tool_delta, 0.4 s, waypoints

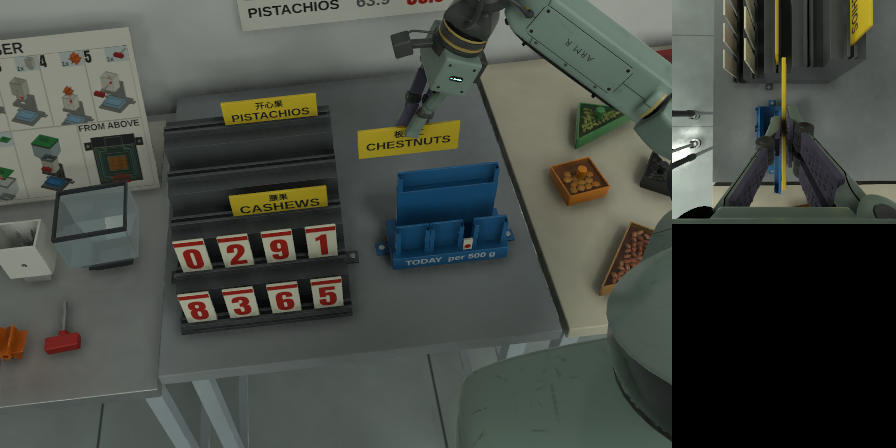R 74 694 736, -36 93 -2, -9 -1 100, 4. Base. Camera 945, -4 78 62, 100 5 0

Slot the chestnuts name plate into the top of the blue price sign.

R435488495501500499496
